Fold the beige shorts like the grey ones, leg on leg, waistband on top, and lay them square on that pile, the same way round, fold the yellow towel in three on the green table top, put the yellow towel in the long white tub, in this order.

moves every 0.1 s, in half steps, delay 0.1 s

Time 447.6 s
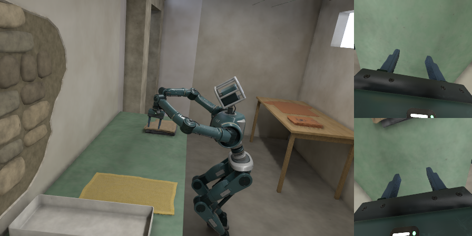C518 R476667745490599501599510491063e545620788 L471666687490599501401490509063e527640640

B503541500
B503541500
B504541500
B504542500
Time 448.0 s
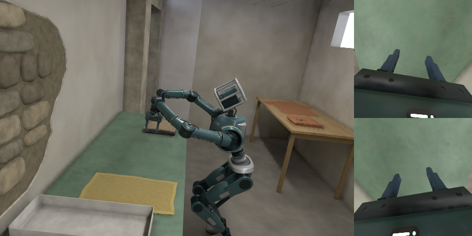C518 R473667728490599501599510491063e542620770 L468666670490599501401490509063e524640623

B504542500
B504542500
B504542500
B504542499
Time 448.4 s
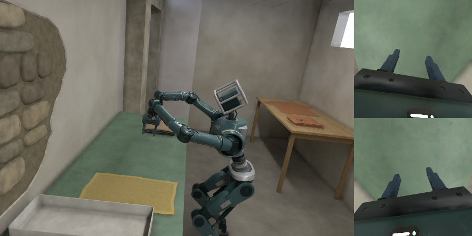C518 R470667710490599501599510491063e538620753 L464666652490599501401490509063e521640605

B503542500
B503541500
B504541500
B504541500
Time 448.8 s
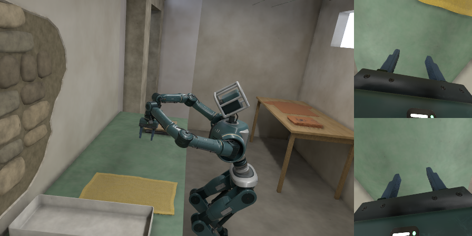C518 R467667693490599501599510491063e535620735 L462666634490599501401490509063e518640588

B504541500
B504541500
B504541500
B503540500
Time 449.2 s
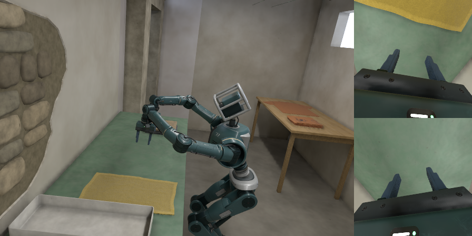C518 R463667675490599501599510491063e532620717 L458666617490599501401490509063e514640570

B503539500
B503538500
B504538500
B504537500
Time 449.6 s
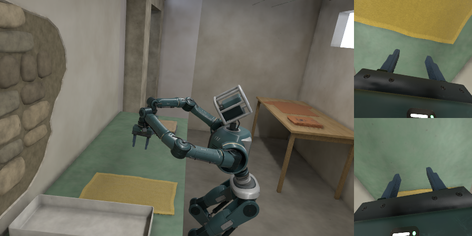C518 R461667659490599501599510491063e529620701 L455666600490599501401490509063e512640553

B503537500
B503536500
B503535500
B503534500
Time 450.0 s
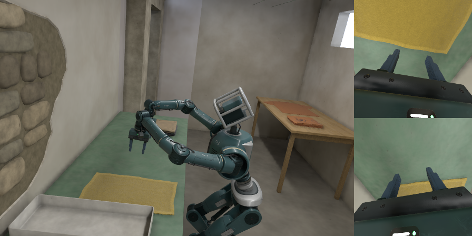C518 R458667643490599501599510491063e527620685 L453666584490599501401490509063e509640538

B503534499
B503533500
B503532500
B503530500
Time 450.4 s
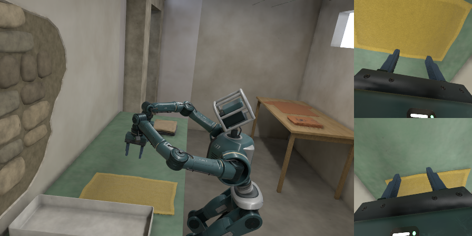C518 R455667629490599501599510491063e524620671 L450666570490599501401490509063e506640523

B503529500
B502528500
B502527500
B502526500
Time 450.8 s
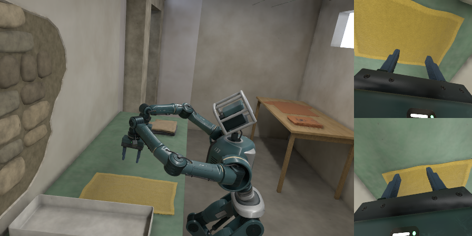C518 R453667616490599501599510491063e522620658 L448666558490599501401490509063e504640511

B503525500
B502524500
B502522500
B502521500
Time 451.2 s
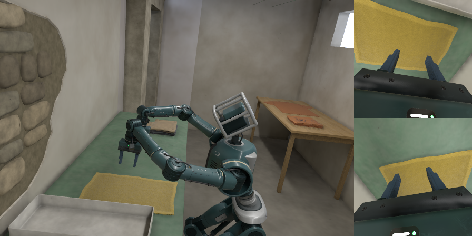C518 R451667606490599501599510491063e520620647 L446666548490599501401490509063e502640500

B502520500
B502519500
B501517500
B501515500
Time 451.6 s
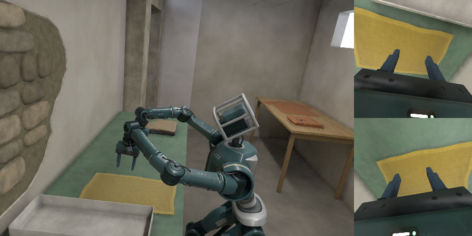C518 R450667598490599501599510491063e518620639 L444666539490599501401490509063e500640491

B501514500
B502513500
B501512500
B501510500
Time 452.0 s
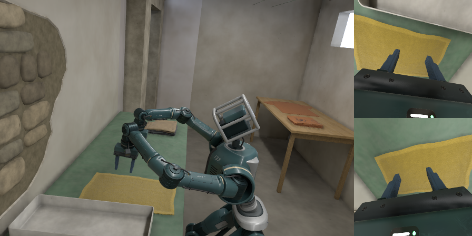C518 R449667592490599501599510491063e517620633 L443666533490599501401490509063e499640485

B501508500
B501507500
B500506500
B500504500
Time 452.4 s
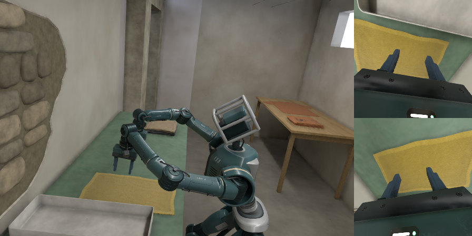C518 R448667588490599501599510491063e517620629 L443666530490599501401490509063e499640482

hold
hold
hold
hold
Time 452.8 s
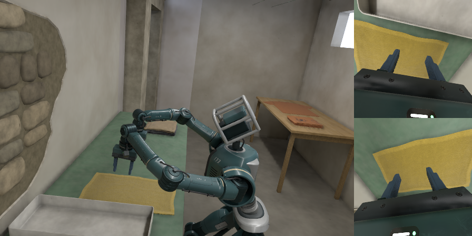C518 R448667588490599501599510491063e516620628 L443666529490599501401490509063e498640481

R517506503 L515504502e503498488
R531510507500500500497 L531510502500500500497e507492474
R543512510 L543514502e513490463
R549516508499500497500 L549518504501500498500e515486463
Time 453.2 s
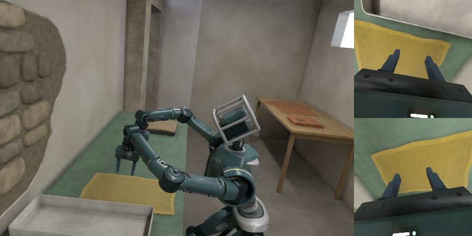C518 R452668589489599501599511491060e518619631 L447667530489599501401489509060e499640478

R553520509 L554520504e517482464
R555522510499500497500 L555522505500500496500e515490467
R561524511 L561524504
R564528510499500497497 L562528505499500497497
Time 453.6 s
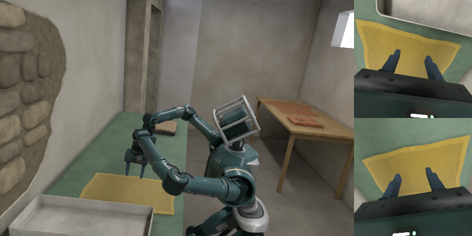C518 R464673590491600501599509491060e523618641 L459672530491600501401491509060e503637470

R565530509 L565530504499500497500
R566532507499500497500 L566532502
R567534505500500496500 L567534501500500496500
R568534503e521498527 L567534501500500496497
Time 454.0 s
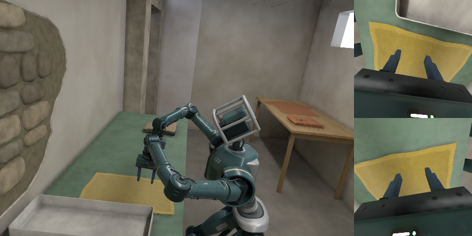C518 R478679592492600500599508491057e528618650 L473679531492600500401492509057e505640463

R567536501499500497500e521498524 L568536499
R568536499499500497497e517502522 L568538496499500497500
R567538498e513504517 L566538495
R565536497e512502514 L565536497
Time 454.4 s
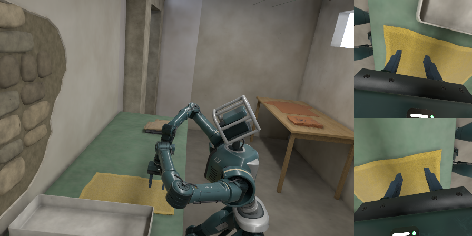C518 R493687592494600500599506491054e532618655 L487687530494600500401494509054e507643458

R556532496e508502510 L558530497e509502485
R547526496e505502508 L548526498e516468489
R543526498e502502504 L542524497e531414495
R543530498e501502503 L543528498e543374510
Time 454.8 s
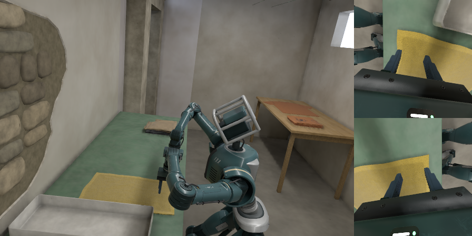C518 R505694591494600500599506491054e535618658 L499693530494600500401494509054e509642455

R543536498 L543534498e549368527
R535540496 L535540496e544390540
R525540497 L524540496e532416547
R517540499 L515540498e522434553
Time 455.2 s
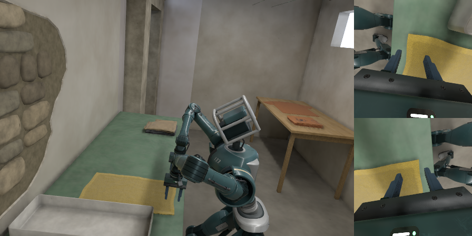C518 R513701590494600500599506491054e534619658 L507701529494600500401494509054e518616460

R512538500 L510538499e514448555
R505524499 L505524499e506470536
R501508498 Le502490513
hold
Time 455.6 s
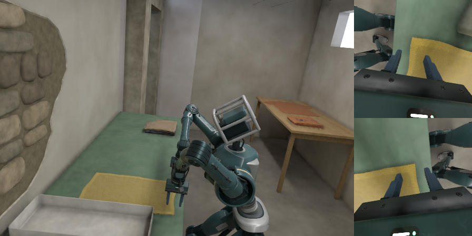C518 R515708590494600500599506491054e531621656 L509707528495600500401495509054e522605470

hold
hold
R499504497 L500504500
R499508495 L499508497
R500510493 L499510495e500498500
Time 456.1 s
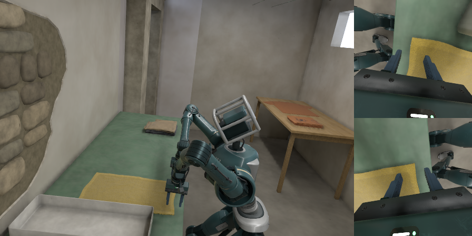C518 R515708589495600500599505491054e531621656 L509708528495600500401495509054e522605470

R500508493 L500510493e502496504
R499510495 L500510496e501492505
R499510495 L499510497e500494507
R500510496 L498510496e500496507
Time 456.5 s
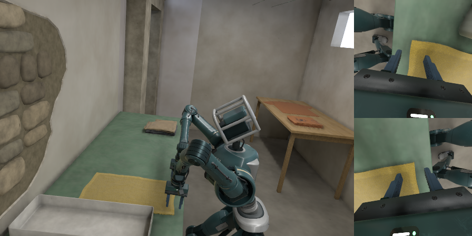C518 R515711588495600500599506491054e529622654 L509710527495600500401495509054e522605471

R500510496 L499510497e499496509
R499512497 L501510498e499492513
R498512499 L501512498e500490519
R500512500 L500512500e500490519
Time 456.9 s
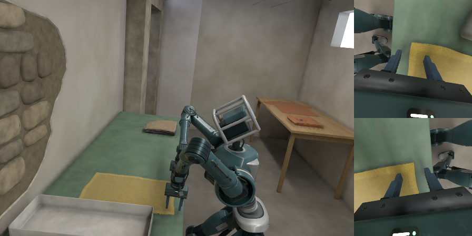C518 R515713587495600501599506491054e527623653 L509712527495600500401495509054e521604474

R500510500 L500512500e500492519
R500510500 L500510500e500492519
R500512500 L500510500e500494516
R500512500 L500510500e498494515
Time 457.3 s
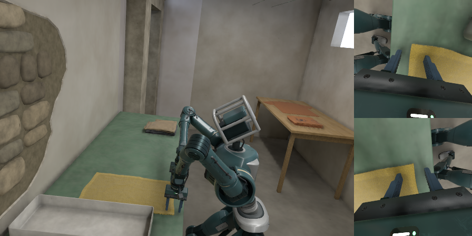C518 R515715587495600500599505491054e526624652 L509715526495600500401495509054e521603478

R500510500 L498508499e497496512
Le499498506
hold
R500502500499500497500
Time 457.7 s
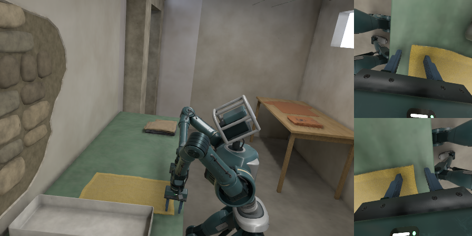C518 R515717587494600501599506491054e525625652 L509716526495600500401495509054e521602481

hold
hold
L499502502501500498500
R500502500500500500495 L499502502501500498494
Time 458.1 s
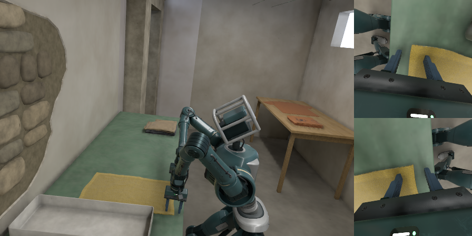C518 R515717587495600500599505491054e525625652 L509716526495600500401495509054e521602481

R497502501501500503500
R496502500501500503491 L498502499500500500490
R496502500501500503500 L497502501
R495502501499500502495 L495502501501502503494
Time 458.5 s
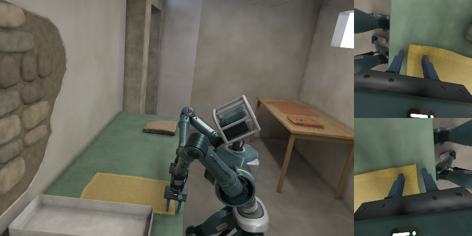C518 R514717587494600501599506491042e525625652 L509716527495600501401495509044e521602480

R493502500499500502500 L493500500
R493502500501500503495 L493500500500500500495
R491502499 L491500499500500500500
R493502500501500503494 L493500500501500503495
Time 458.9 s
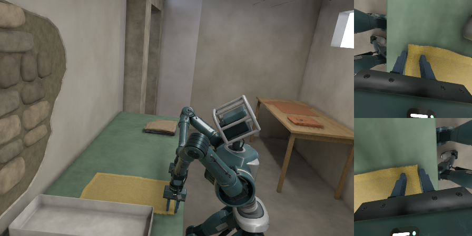C518 R513717587492600501599508491033e525625652 L507716527494600501401494509032e521602480

R493502500
R495502501500500504495 L499500502500500500494
R493502500500500504500 L496498500500500500500
R495502501500500504494 L493498500499500502495
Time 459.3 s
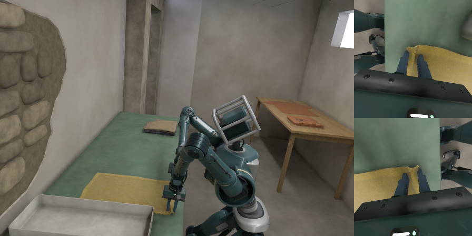C518 R511717587489599501599511491022e525625652 L506716527493600501401493510022e521602481

R492504502500500507500
R495502501500500507495 L497500501500502500494
R492502502 L497500501
R492502502501500503497 L495500501500500500497
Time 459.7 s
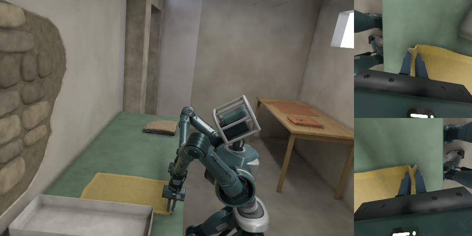C518 R510717588485599501598515491011e525624651 L505716527492600501401492510011e521602481

R490502501 L493500500
R493502500500500500497
L496500500
R497502501500500500503
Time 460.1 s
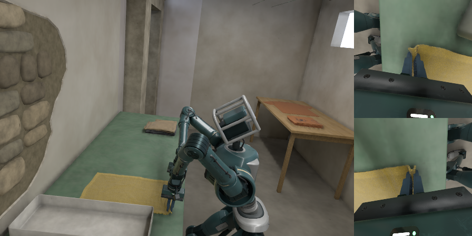C518 R509717588484599501598516491005e525624651 L504716527492600501401492510006e521602480

R500502500
R500502500
hold
hold
R500500500
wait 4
R500500500500500500495 L500500500500500500495
hold
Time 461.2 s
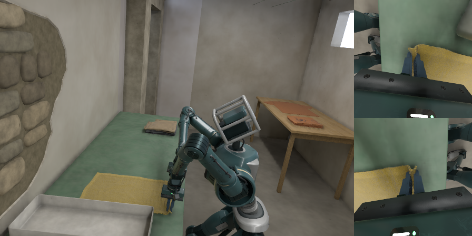C518 R509716588484599501598516491006e525624651 L504716527492600501401492510006e520603480

hold
R500502500
hold
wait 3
R502490501499500497500 L500488500
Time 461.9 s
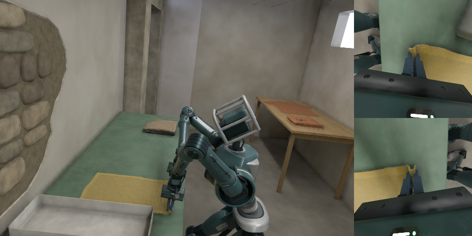C518 R508716588484599501598516491004e525624651 L504715527492600501401492510004e520603480

R504478500500500496500 L500476500
R504468500500500493500 L501468498500498500500
R504464500500500493500 L501464498
R505460499500500493500 L500460500499498502500
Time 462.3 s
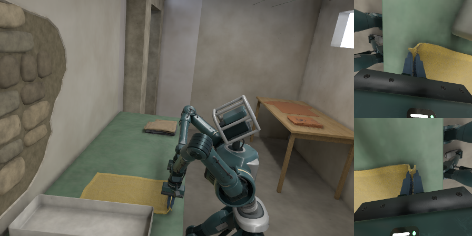C518 R509711588488599501599512491004e527623653 L504710527492600501401492509004e523601477

R505456499 L500456500
R507454500 L503454499
R507450500e524476507 L505452499502500501500
R509450501e525476505 L507450500
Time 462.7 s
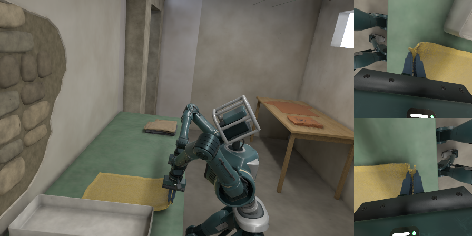C518 R511702588490600501599510491004e531620655 L505701527491600501401491509004e529599472

R507448500e524480507 L510448499
R506448501e524482507 L507448500499498502500e525500470
R506448501500498500500 L507448500e514510464
R505448499 L505450499e507516465
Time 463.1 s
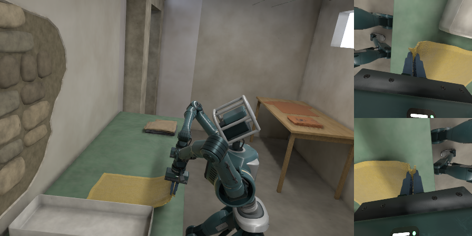C518 R512690588490599501599510491004e536615656 L506689527490599501401490509004e535597466

R504450500502500501500 L504452500500500500500e505514468
R503452499 L503454499e509508477
R503456499 L503454499e513500487
R503458499 L503458499e508504486
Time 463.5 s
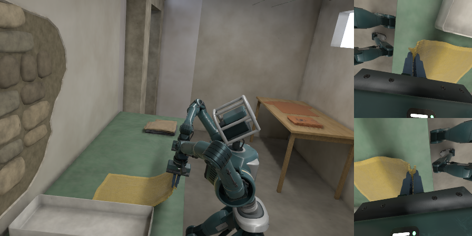C518 R513680587489599501599511491004e541611657 L507679527490599501401490509004e537600459

R502462501 L502462501e499510486
R502468501 L501468498e500508488
R502474501 L500474500
R503484499 L500484500
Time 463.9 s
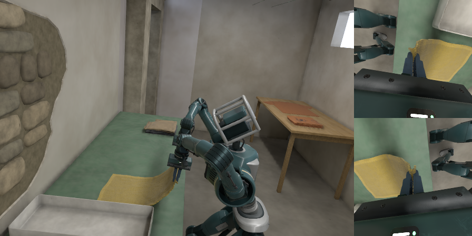C518 R513672587489599501599511491004e544609657 L508671527490599501401490509004e538601456

hold
L500500500
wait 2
R499502502
R495508501499500497500 L495508501
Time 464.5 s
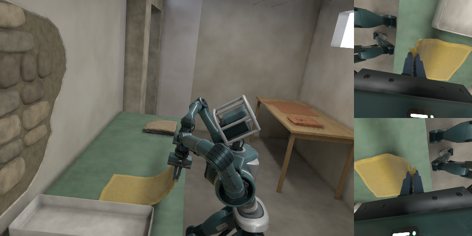C518 R513671587489599501599511491004e544609657 L508670527490599501401490509004e538601456

R489514503500500496500 L489516503499500497500
R485520505500500496500 L486520503499500495500
R484522504499500495500 L485522502499500495500
R484522504500500493500 L484524504499500495500
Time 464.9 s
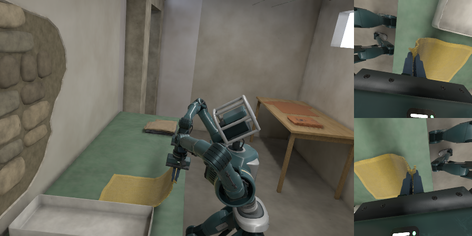C518 R511673588491600501599509491004e542610657 L506673527492600501401492509004e536602458

R481524505500500493500 L481526505500500493500
R478528505499500490500 L478528505501498491500
R475528506499500490500 L477530507499498490500
R475528506498500487500 L475530506500500488500
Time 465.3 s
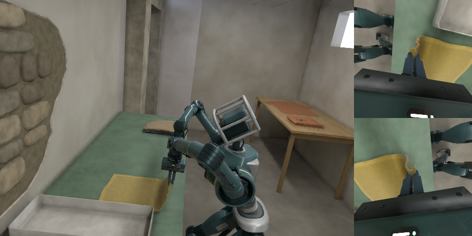C518 R507679589497600500600503491004e538614657 L502678528497600500400497509004e530604460

R475530506499500486500 L474530505499500486500
R474530505499500486500 L472530504499500486500
R471530506499500486500 L471530506499500486500
R469532505499500483500 L470530503498500485500
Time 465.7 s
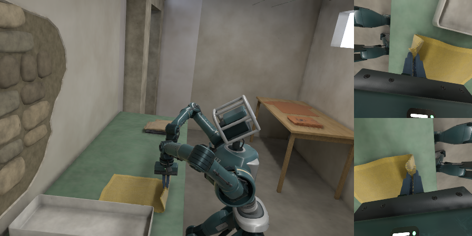C518 R502685590507600499599493491004e533619656 L496685530507600500401507509004e523608464

R468532502499500483500 L468532502498500485500
R468532502499500483500 L468532502499500483500
R468530502499500483500e471522478 L470532503499500483500
R468532502499500483500 L468532502499500483500
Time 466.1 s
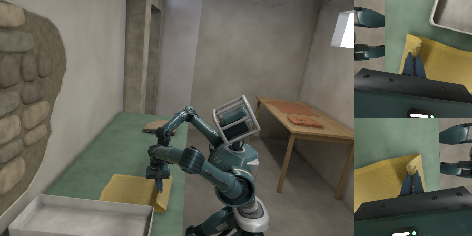C518 R495692591519598498598481491004e526624653 L490691530518598498402518509004e515614469

R468532502498500485500 L468532502499500483500
R468530502498500485500 L468530502500500484500
R468528502499500483500 L468530502499500486500
R470528503500498484500 L469528500498500485500
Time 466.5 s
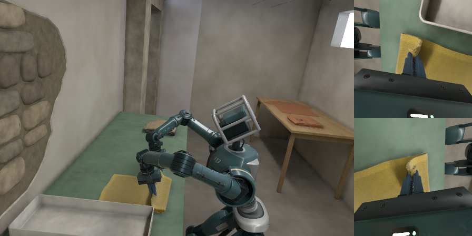C518 R488699592531595497595469491004e520630648 L483698531530595498405531509004e508621475

R470530503499500486500 L471528501498500485500
R471528501499500486500 L473526502499500486500
R473526502499500486500 L473526502499500486500e475552522
R473522502499500486500 L473524502499500486500e477552523
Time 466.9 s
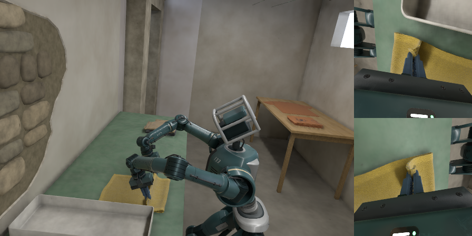C518 R482705592541591496591459492004e514637642 L476704532541591497409541508004e502629481

R473520502498500487500 L474522501498500487500e481544528
R476518502499500490500 L476518502499500490500
R478518501501500491500 L478516501498500492500
R480514502500500493500 L478514501500500493500
